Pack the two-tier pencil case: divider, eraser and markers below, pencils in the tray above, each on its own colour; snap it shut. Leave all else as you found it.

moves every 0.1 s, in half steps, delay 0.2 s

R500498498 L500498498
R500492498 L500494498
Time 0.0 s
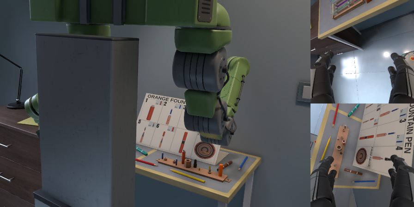C513 R571586578476588541531467589126t518426647i518574647m482574647r482426647e559576496 L410618552504581559568541439126t518574647i518426647m482426647r482574647e475595491

R498478498e500482500 L498480498e500482500
R498462498e500464500 L498464498e500464500
R499452496e500454500 L498452498e500456500
R501450496e502454502 L499450496e498456500
R501456496e502456500 L501454496e500458500
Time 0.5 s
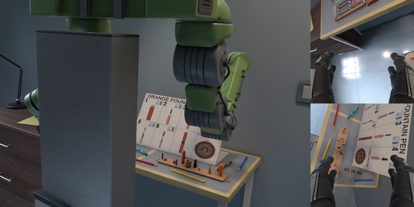C513 R571577578476588541531467589126t518426647i518574647m482574647r482426647e560570496 L410610552504581559568541439126t518574647i518426647m482426647r482574647e474589491

R500468498e498464498 L500468498e504460499
hold
R498496498
hold
hold
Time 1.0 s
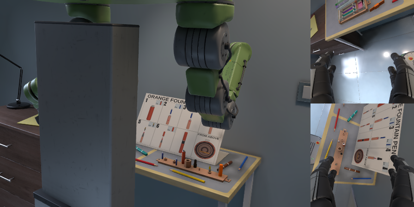C513 R571572578476588541531467589126t518426647i518574647m482574647r482426647e559563496 L410605552504581559568541439126t518574647i518426647m482426647r482574647e475581491

hold
R525498498504502488500 L516494511500500498500
R551500498506506477500 L538492529499500496500
R580500497506510463500 L557490546497498493500
R604496495506512450500 L570488556497498493500
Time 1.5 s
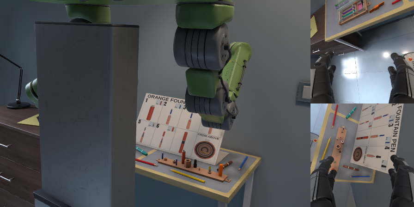C513 R576572578484588544530462588126t518426647i518574647m482574647r482426647e560563495 L413604556505581558568540439126t518574647i518426647m482426647r482574647e475581489

R624482488508514440500 L577486561497498491500
R633468481507516434500 L581486564497498491500
R632450475504516430500 L581484564497500491500
R627438468502516427500 L581484562497500491500
R616424462500514429500 L584480558497500491500
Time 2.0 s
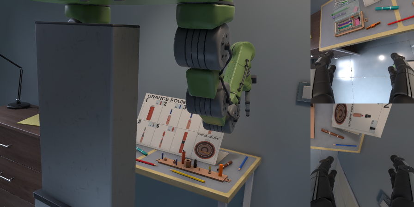C513 R610566576536580548515445582126t518426647i518574647m482574647r482426647e560565493 L434601572509583555572533438126t518574647i518426647m482426647r482574647e466580479

R606412457498514429500e499504496 L586476555499500492500e452508533
R595400453496514428500 L587472549499500492500e461506542
R581392451496514428500 L590468545499500494500e469500552
R563384450493514430500 L589464539499502496500e480498558
R549378449489514429500 L584464530499504496500
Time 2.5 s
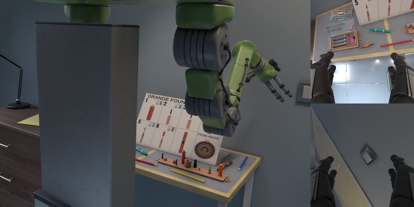C513 R639541565582542539488445583126t518426647i518574647m482574647r482426647e561567490 L457594587514584553574527438126t518574647i518426647m482426647r482574647e454581488

R532376451487514429500 L568468519
R516374452485512431500 L549474512498502498500
R499374457483512430500 L533482508
R484374463481512430500 L526486504
R468382470479512432500 L537478508501502496500
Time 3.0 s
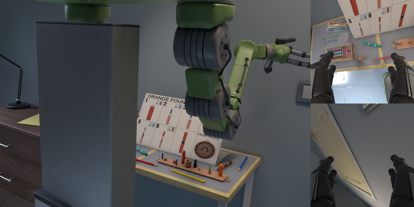C513 R648507553595488527470470591126t518426647i518574647m482574647r482426647e561569488 L474587593516584551573524437126t518574647i518426647m482426647r482574647e453579499

R457388479477510433500 L555468513
R445398489475510433500 L572456516501500494500
R436406495472512435500 L582450518501500492500
R426420504470510434500 L586444518502500490500
R419430511470510436500 L584440518502498486500
